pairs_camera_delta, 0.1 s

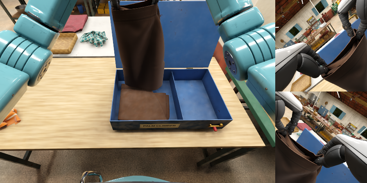R 57 -335 502, -23 48 85, -28 -86 41, 0, tips 15 37 125, 21 50 125, 6 50 126. L -79 -320 494, 8 44 90, -2 90 -44, 0, tips 16 -36 124, 21 -49 125, 3 -47 122. Base. Head 0 52. Camera 699, 0 -61 -79

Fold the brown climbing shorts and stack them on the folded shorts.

R: position x=+1 y=+9 z=+10 rotation rx=+0.1 ry=+0.1 rz=-0.1 thumb thumb_x=+7 thumb_y=+45 thumb_z=-26 index index_x=-4 index_y=-29 index_z=-17 middle middle_x=-1 middle_y=-14 middle_z=-8 | L: position x=+0 y=+9 z=+11 rotation rx=+0.1 ry=-0.1 rz=+0.0 thumb thumb_x=+5 thumb_y=-42 thumb_z=-23 index index_x=-4 index_y=+29 index_z=-17 middle middle_x=+3 middle_y=+8 middle_z=-4 | base forward=+0 left=+0 turn_left=+0.0
